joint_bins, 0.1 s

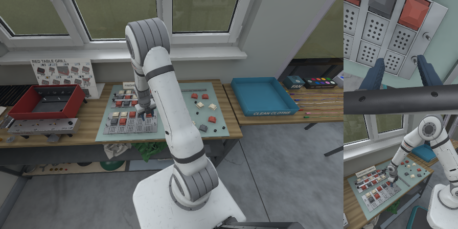R joints -1 39 116 0 26 -2, 534 9 88, 0 0 -100, 4 -100 0, 53. Torso joints 549. Base. Head -27 52. Camera -10 116 793, 55 -28 -79, -46 -89 0

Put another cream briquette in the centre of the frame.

138 125 134 128 125 109 123 128 128 128 128 128 128
